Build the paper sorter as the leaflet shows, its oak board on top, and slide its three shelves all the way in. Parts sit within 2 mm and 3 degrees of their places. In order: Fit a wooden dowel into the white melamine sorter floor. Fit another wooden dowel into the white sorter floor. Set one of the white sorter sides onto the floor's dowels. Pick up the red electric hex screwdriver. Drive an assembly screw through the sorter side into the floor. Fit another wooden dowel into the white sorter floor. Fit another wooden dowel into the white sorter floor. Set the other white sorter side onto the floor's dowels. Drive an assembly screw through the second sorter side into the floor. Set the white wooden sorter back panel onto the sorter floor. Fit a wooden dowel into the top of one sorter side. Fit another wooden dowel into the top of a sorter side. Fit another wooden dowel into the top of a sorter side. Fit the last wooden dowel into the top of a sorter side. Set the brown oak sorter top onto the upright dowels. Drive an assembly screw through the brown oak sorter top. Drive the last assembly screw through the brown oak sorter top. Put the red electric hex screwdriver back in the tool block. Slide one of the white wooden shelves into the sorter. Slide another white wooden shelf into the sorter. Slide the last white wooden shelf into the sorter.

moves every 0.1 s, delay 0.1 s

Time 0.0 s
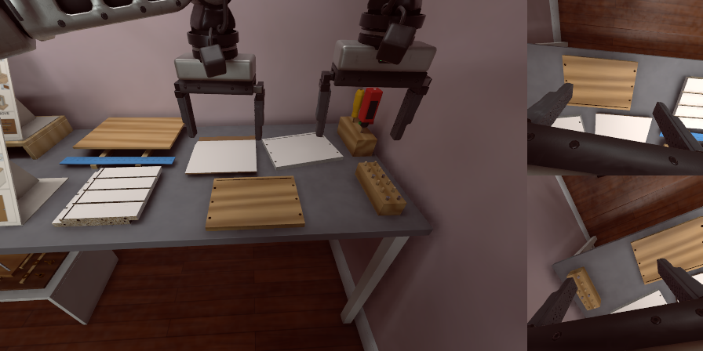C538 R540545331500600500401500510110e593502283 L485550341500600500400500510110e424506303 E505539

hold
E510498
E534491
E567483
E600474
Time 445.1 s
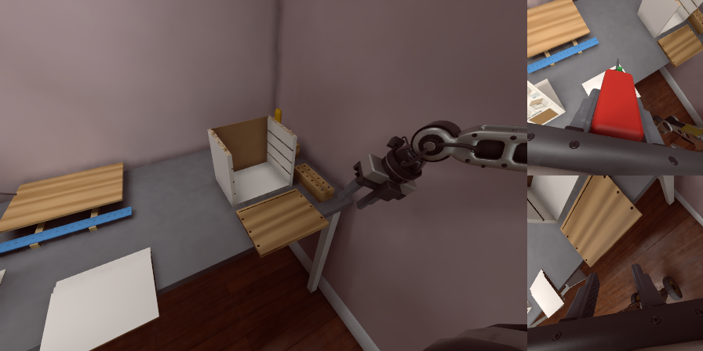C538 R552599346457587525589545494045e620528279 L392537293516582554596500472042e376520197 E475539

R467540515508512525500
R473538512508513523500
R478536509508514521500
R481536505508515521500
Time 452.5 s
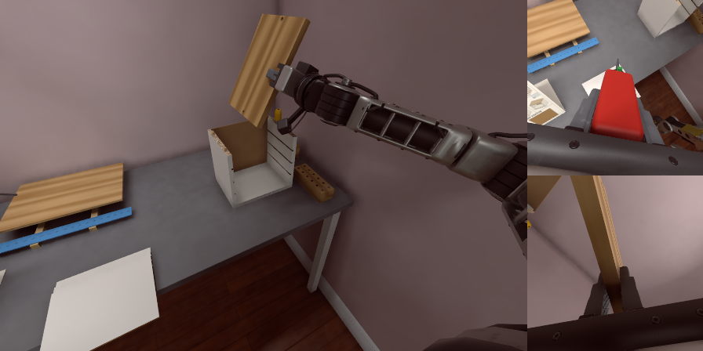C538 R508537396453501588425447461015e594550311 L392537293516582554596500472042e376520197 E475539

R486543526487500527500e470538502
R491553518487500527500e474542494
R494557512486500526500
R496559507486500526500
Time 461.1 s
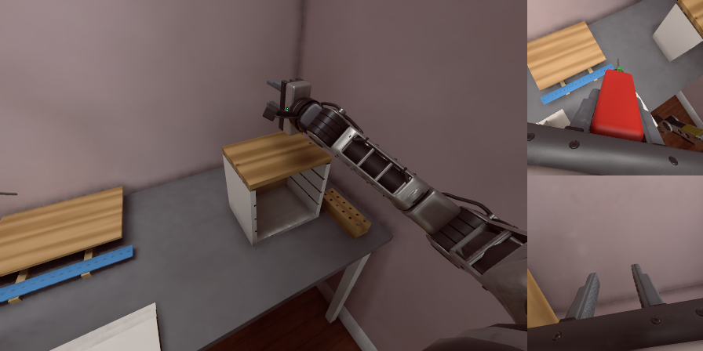C538 R507548396454499589501400499045e584576303 L392537293516583554596500472042e376520197 E475539

hold
hold
hold
hold
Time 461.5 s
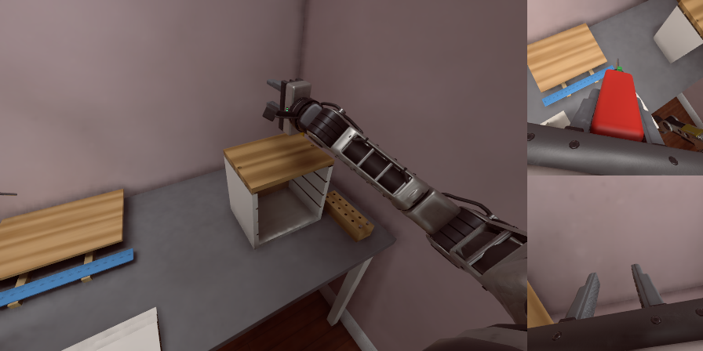C538 R507548396454498589501400499045e583576304 L392537293516582554596500472042e376520198 E475539

hold
hold
R500497500499500497460
R499493500498500493460
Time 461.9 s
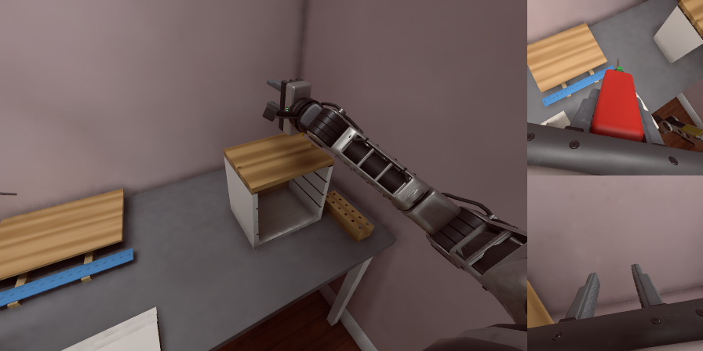C538 R507548396454499589501400499045e583576304 L392537293516582554596500472042e376520197 E475539

R499486499496499487460
R499482497494499482489
R497478495493498477500
R494478491492496473500
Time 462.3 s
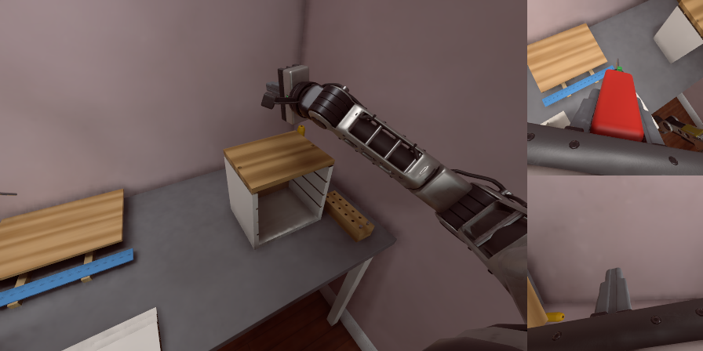C538 R507543395454512588483402505000e586565309 L392537293516582554596500472042e376520197 E475539

R490482486491494472500
R485490481490492473500
R482503478490490474500
R482514478490489474500
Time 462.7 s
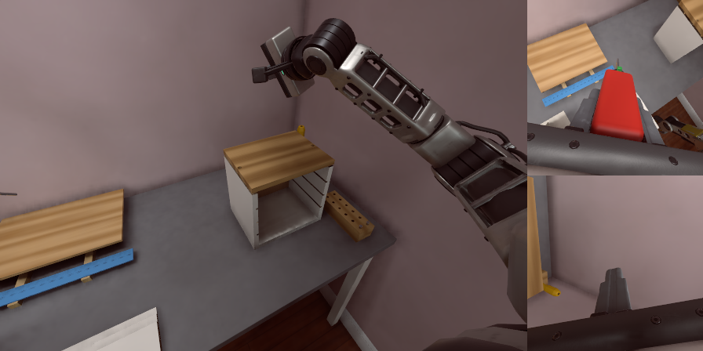C538 R502535390458541581445417514000e581550319 L392537293516582554596500472042e376520197 E475539

R484523479489488475500
R487527481489487476500
R489530483489486476500
R491532484488485477500
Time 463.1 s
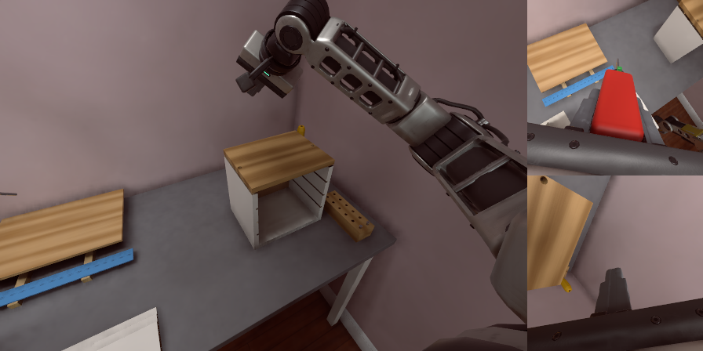C538 R495544381466568565417446512000e572544324 L392537293516582554596500472042e376520197 E475539

R492533486487484479500
R494533487487483480500
R496533488486481482500
R497534490485481483500
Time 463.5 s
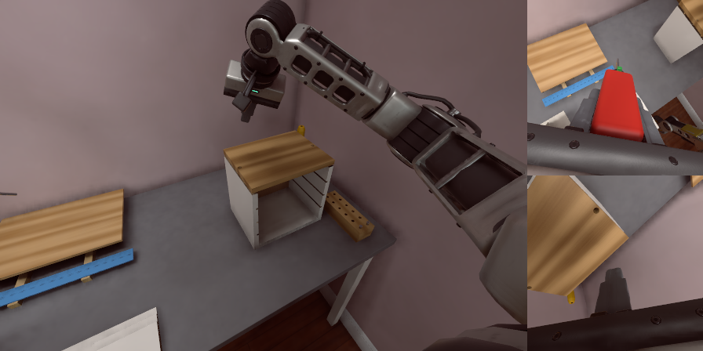C538 R492558375478587543403477497000e563543326 L392537293516582554596500472042e376520197 E475539

R498534491485480484500
R499532491484480485500
R500529493485482488500
R501525495487485491500
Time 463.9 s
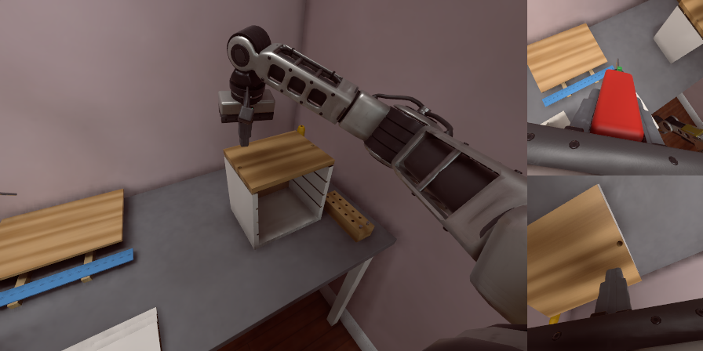C538 R491573370491598516404496471000e554543327 L392537293516582554596500472042e376520197 E475539

R501518497491489494500
R501510498495493497500
R501504499498497499500
R500501499499499499500
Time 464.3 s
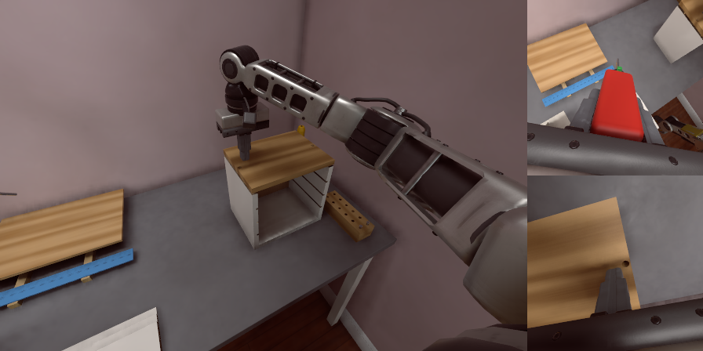C538 R491581369499600501410500455000e548543327 L392537293516582554596500472042e376520197 E475539

R500500500
hold
R500501500
R500506500
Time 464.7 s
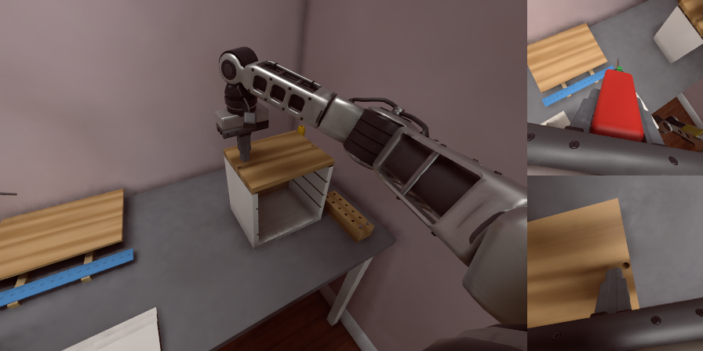C538 R491581369500600500411500454000e547543327 L392537293516582554596500472042e376520197 E475539

R500512500
R500518500
R500520500
R501518500
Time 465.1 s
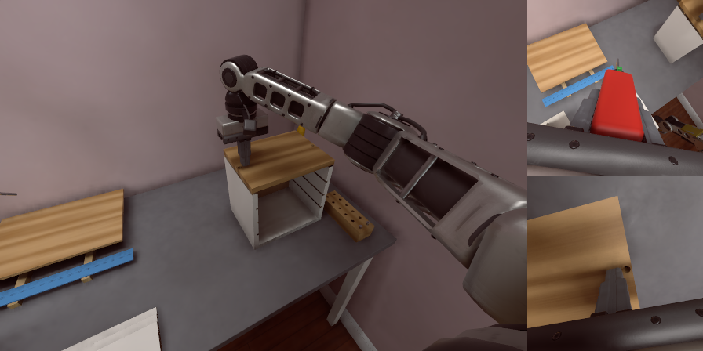C538 R491586369500600500411500455000e547546327 L392537293516582554596500472042e376520197 E475539

R501521500
R501522500
R501523500
R501523500
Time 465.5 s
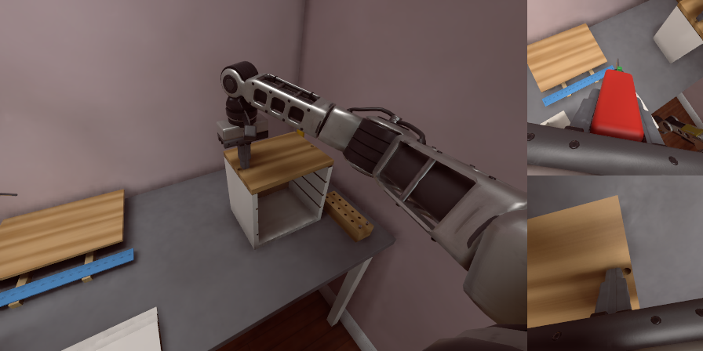C538 R490587370499600501411500455000e547547327 L392537293516582555596500472042e376520198 E475539

R501524500
hold
hold
R501525500
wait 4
R500506501499500500500
R501508501
R504501502501500501500
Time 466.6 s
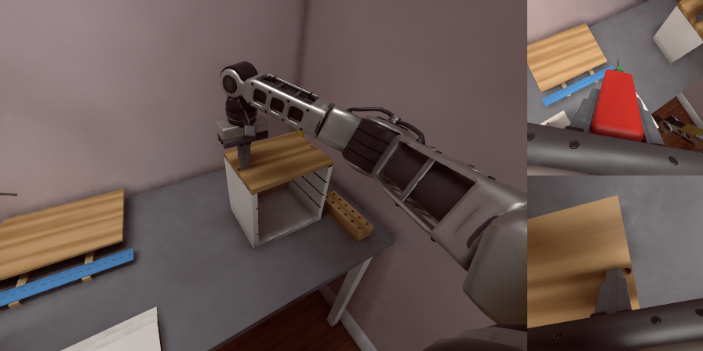C538 R491587369500600500411500454000e547547327 L392537293516582555596500472042e376520198 E475539

R510493505
R523491512
R535494518
R543499522
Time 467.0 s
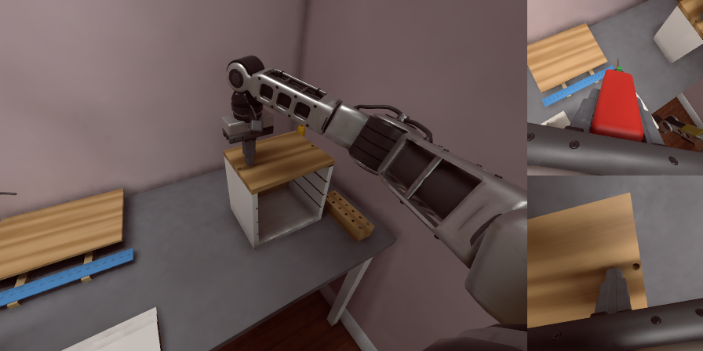C538 R496585371499600501411500454000e551546327 L392537293516582554596500472042e376520197 E475539

R547501525
R549501526499500499500
R549501525
R546500524
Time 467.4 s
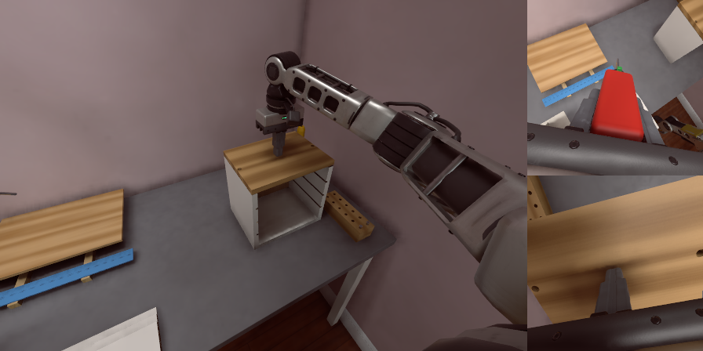C538 R515585381500600500411500455000e560544326 L392537293516582554596500472042e376520197 E475539

R543500523
R533501517
R521501511
R509500505
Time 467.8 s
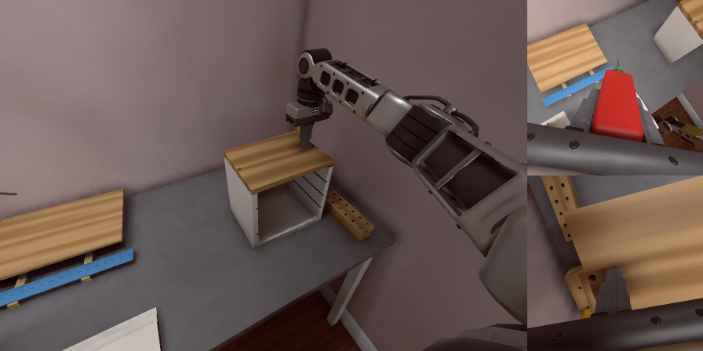C538 R533585390500600500411500455000e564542326 L392537293516582554596500472042e376520197 E475539

hold
R500500500
hold
R500501500
R500506500
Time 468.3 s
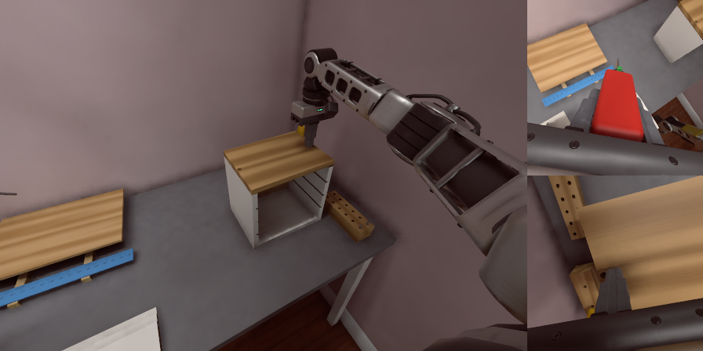C538 R536585392500600500411500455000e564541326 L392537293516582554596500472042e376520197 E475539

R500511500
R500514500
R500517500
R500519500
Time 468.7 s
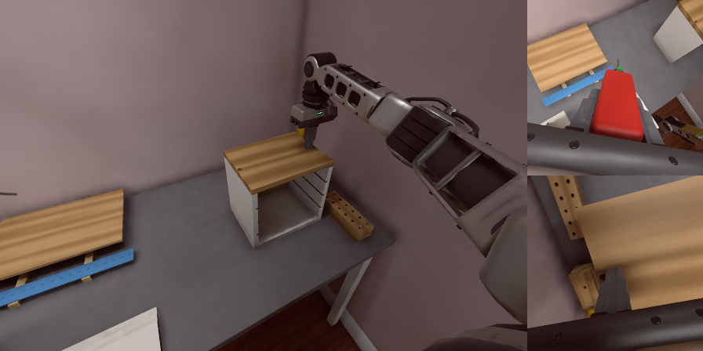C538 R536587392500600501411500455000e564542327 L392537293516582555596500472042e376520198 E475539

R500521500
R500523499
R500523499
R500524499
R500525499
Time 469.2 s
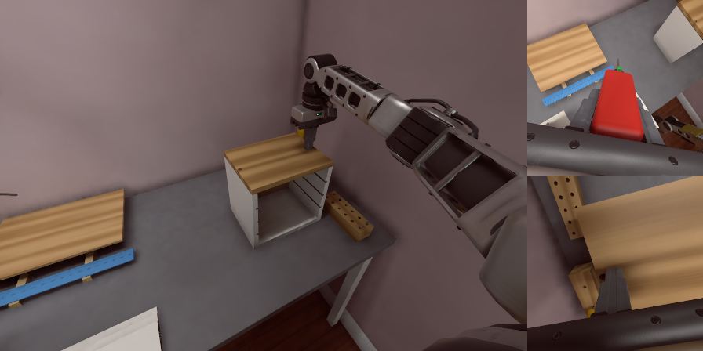C538 R536588393500600502411501455000e564543327 L392537293516582555596500472042e376520198 E475539

hold
hold
R499526499
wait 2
R500507501
R499509500
R496502498501500500500
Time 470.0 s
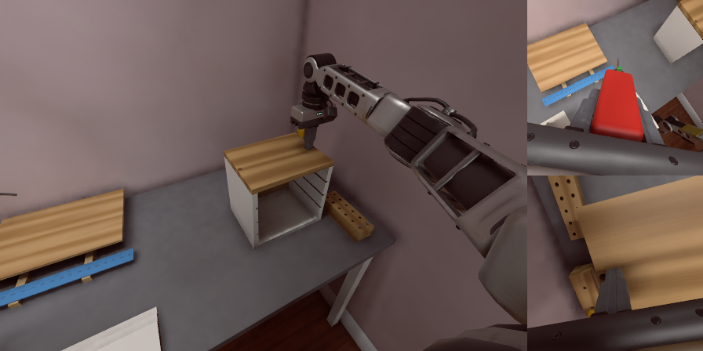C538 R536587392501600500411501454000e564542326 L392537293516582554596500472042e376520197 E475539

R491494494
R478492488
R466494482
R457499478
